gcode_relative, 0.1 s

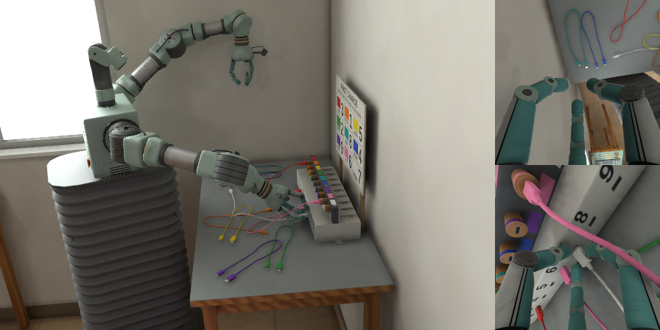R 589 -338 44, 75 -25 -61, -57 22 -79, 25, tips 0 -19 146, 19 9 146, -19 10 146. L 599 177 407, 0 0 -100, 0 -100 0, 30, tips 0 23 147, 20 -11 147, -20 -11 147. Camera -118 -1737 902, 32 86 -39, 93 -37 -7

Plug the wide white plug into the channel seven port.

T1 G91 G1 X0.1 Y0.0 Z0.0 A0.0 B0.0 C0.0 S31.0
T1 M100 (thumb) 0.0 -2.8 0.6
T1 M100 (index) -0.5 -1.6 -0.3
T1 M100 (middle) 1.4 -0.1 -0.2
T2 G91 G1 X0.0 Y0.0 Z0.0 A0.0 B0.0 C0.0 S30.5
